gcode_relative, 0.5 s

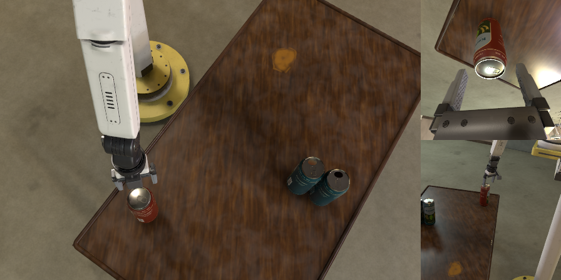R 476 -350 616, 14 -8 -99, 52 86 0, 68. Camera 739 -421 1539, -23 27 -94, 69 73 4

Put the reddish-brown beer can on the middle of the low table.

G91 G1 X0.9 Y-3.0 Z-4.0 A0.0 B-0.5 C-0.6 S68.0
